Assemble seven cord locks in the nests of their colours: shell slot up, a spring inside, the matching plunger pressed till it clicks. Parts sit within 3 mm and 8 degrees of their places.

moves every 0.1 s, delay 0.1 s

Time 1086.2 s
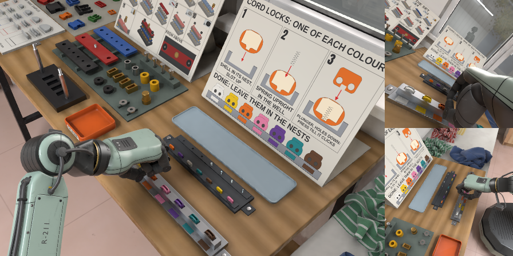C544 R477668388526595517580469551000t522547628i525564631m508552583r487550573e436657281

R500505500
R499503499
R499501499
hold
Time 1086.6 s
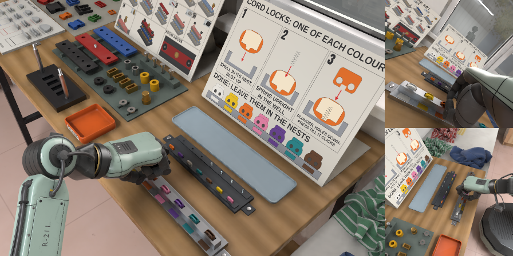C544 R477670388526595517580469551000t522547628i525564631m508552583r487550573e436657280

R499500500
hold
R499501499499500501500
R500501500497500505500
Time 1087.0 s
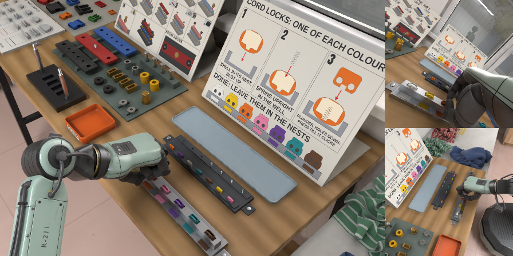C544 R476670388526595517580469551000t522547628i525564631m508552583r487550573e436657279

R502500501494500509500
R503500502493500511500
R503500502493500512500
R503501502492500512500
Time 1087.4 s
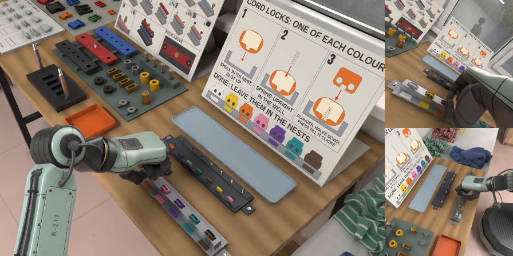C544 R476671388515598510583482553000t522547628i525564631m508552583r487550573e437656285

R503502502493500511500
R502503501496500507500
R501502500498500502500
hold
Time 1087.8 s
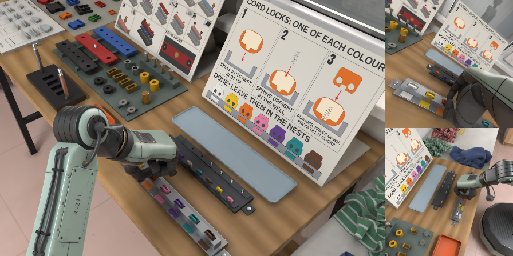C544 R477672388501600501584499554000t522547628i525564631m508552583r487550573e440654293

hold
R500501500
Rt500501500i500499500
Rt500501500i500499500
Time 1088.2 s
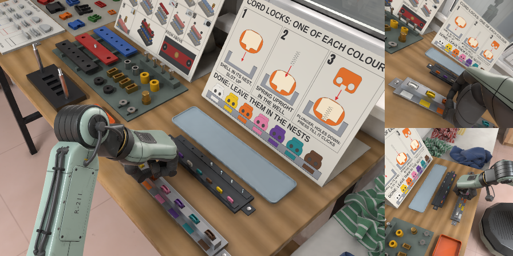C544 R477672388500600500584500554000t522547628i525564631m508552583r487550573e440654293

Rt500498500i500502500m500500501r500500501
Rt500495500i499506500m500500503r500499504
R500500500t500496500m500499504r500499505
Rm500499504
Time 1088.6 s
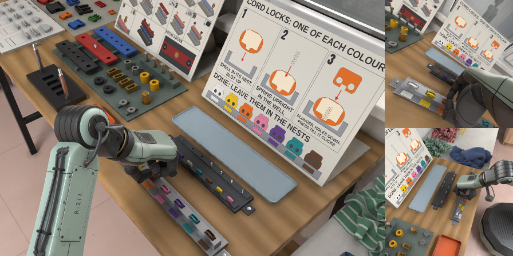C544 R477672388500600500584500554000t522545629i525566631m508552584r487549575e440654293

Rm500500503r500500502
hold
Rm500501502r500500501
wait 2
R505496502500501500500
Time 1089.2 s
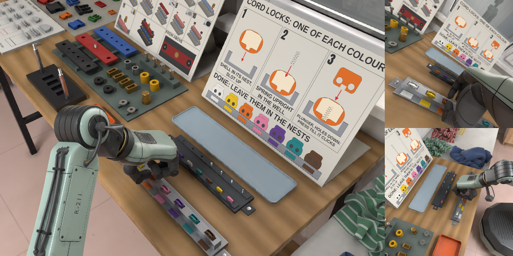C544 R477672388500600500584500554000t522543629i524570631m508552590r487549579e440654293

R513493505500504500500
R525496510500508500500
R536502514500511500500
R543504517500513500500
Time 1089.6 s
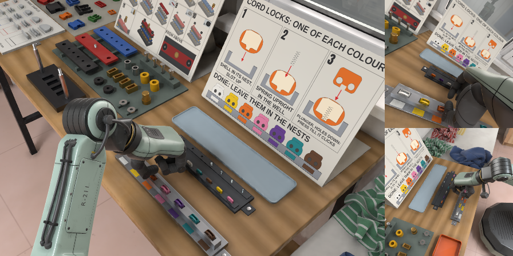C544 R483671391500600500587500548000t522543629i524570631m508552590r487549579e442653297

R546504517500514500500
R544503516501514499500
R538504514501512499500
R526506510500508499500
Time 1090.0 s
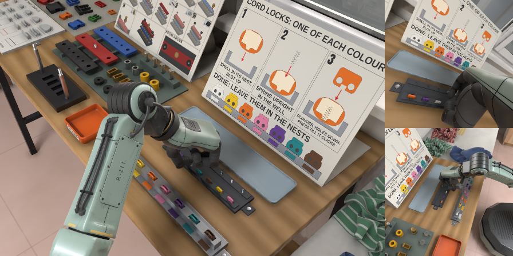C544 R502673398499600500596501530000t522543629i524570631m508552590r487549579e449647309

R514507506500505499500
R506505502
hold
hold
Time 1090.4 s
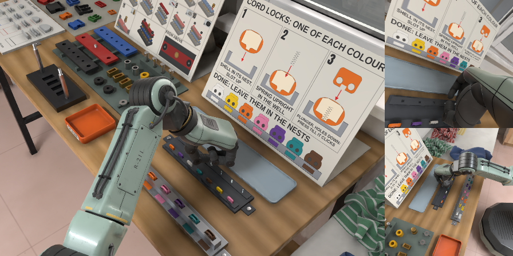C544 R510675401500600499598501521000t522543629i524570631m508552590r487549579e453644314

hold
R500506501
R500510501
R499507500
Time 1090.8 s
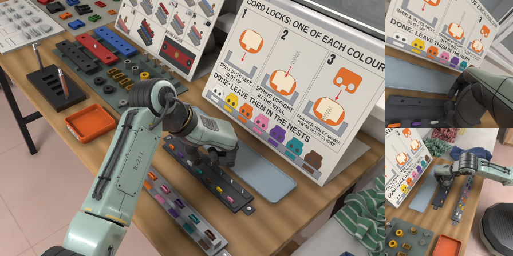C544 R510676401500600500598500521000t522543629i524570631m508552590r487549579e453644313

hold
R500500500
hold
Rt500502500i500498500
Rt501505500i501495500
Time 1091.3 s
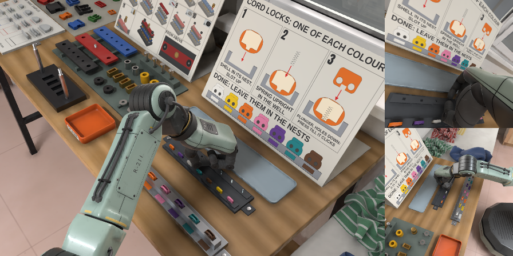C544 R510678401500600500598500521000t522543629i524570631m508552590r487549579e452645313

Ri501495500
Rt500504500i501494500
Rt500501500i500499500
Rt500501499i500498498m500500498r500500499
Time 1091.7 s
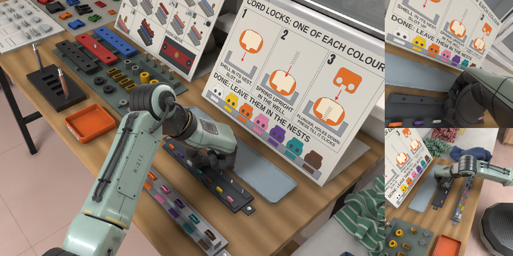C544 R510678401500600500598500521000t523548629i525565631m508552590r487549579e452645313

Ri500498498m500500496r500500497
Rt500502499i500497499r500500496
Rm500500496
Rm500500497r500501497
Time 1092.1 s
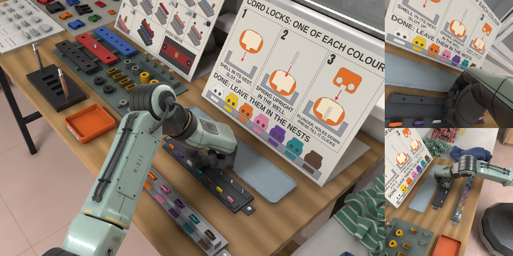C544 R510678401500600500598500521000t522547629i525564631m508552586r487549577e452645313

Rm500500497
hold
R500499499r500500499
R501499499
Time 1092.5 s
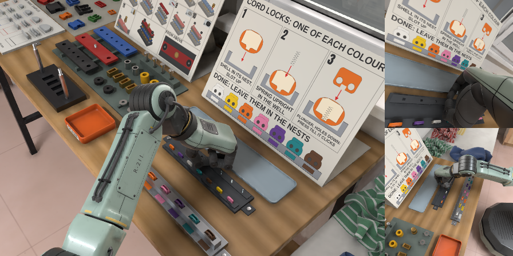C544 R510678401500600500598500521000t522547629i525564631m509552583r487550574e452645313

R501499499
hold
hold
hold
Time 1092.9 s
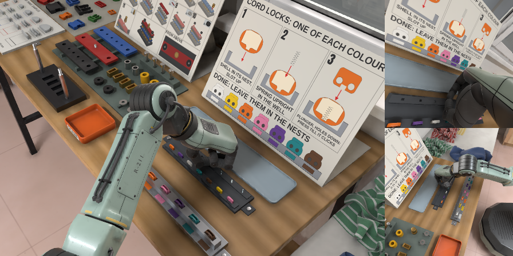C544 R510678401500600500598500521000t522547629i525564631m509552583r487550573e453645313

R500499500
R500497500
R500495500
R500493500
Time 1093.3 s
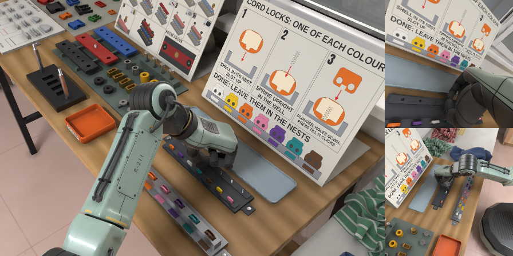C544 R510677401500600500598500521000t522547629i525564631m509552583r487549573e453645313

R498489498500499499500
R494486495501498498500
R483487487502494495500
R472490477502489491500
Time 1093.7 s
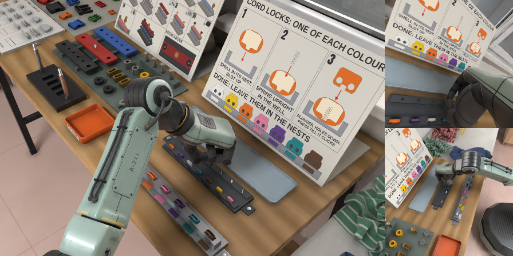C544 R508672399503600501597497524000t522547629i525564631m509552583r487550573e452645312

R465492470503487489500
R462492468505486488500
R463493469505486489500
R467495472505487490500
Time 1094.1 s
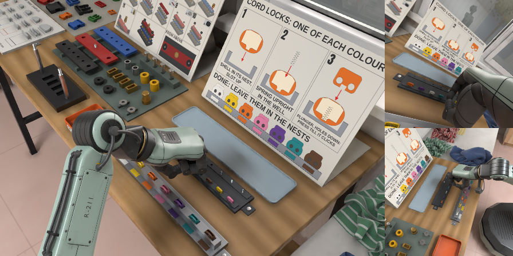C544 R493668387519598509588479542000t522547629i525564631m509552583r487550573e442654292

R477500480504490493500
R486505487502494496500
R493505494
R498502499500499500500
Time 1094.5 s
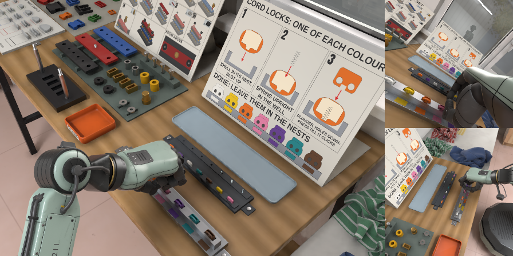C544 R485668379526595517580469551000t522547629i525564631m509552583r487549573e436658274

hold
hold
R500502500
R500505500
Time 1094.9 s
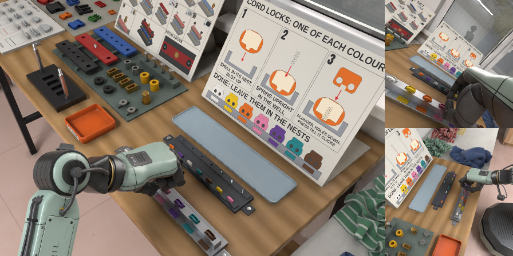C544 R485668379526595517580469552000t522547629i525564631m509552583r487549573e436658273

R500506500
R500505500
R499503500
R499501499
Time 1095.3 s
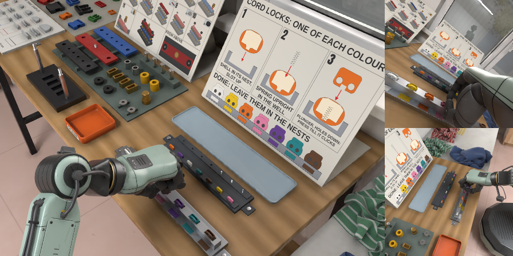C544 R484670379526595517580469552000t522547629i525564631m509552583r487549573e436658272

R499501499
R499501499
hold
R499500499499500501500
